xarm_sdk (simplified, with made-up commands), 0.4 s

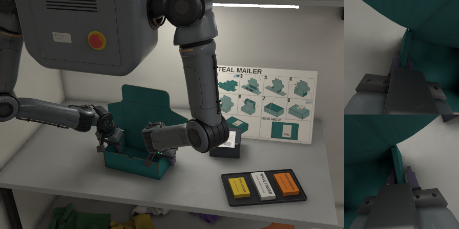R 302 -82 26, 47 -3 -88, -9 -100 -1, 30. L 315 142 30, 39 -4 -92, -9 -100 0, 13. Base. Camera -949 -537 994, 82 28 -50, 31 -95 -3
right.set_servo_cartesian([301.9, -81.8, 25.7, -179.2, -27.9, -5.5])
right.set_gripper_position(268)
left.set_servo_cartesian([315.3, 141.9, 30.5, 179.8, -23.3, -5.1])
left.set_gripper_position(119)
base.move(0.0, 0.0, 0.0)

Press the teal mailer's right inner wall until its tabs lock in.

right.set_servo_cartesian([302.7, -89.3, 14.6, -184.1, -29.9, -5.1])
left.set_servo_cartesian([315.0, 141.5, 29.7, 179.7, -23.2, -5.3])
left.set_gripper_position(0)
base.move(0.1, 0.0, 0.0)
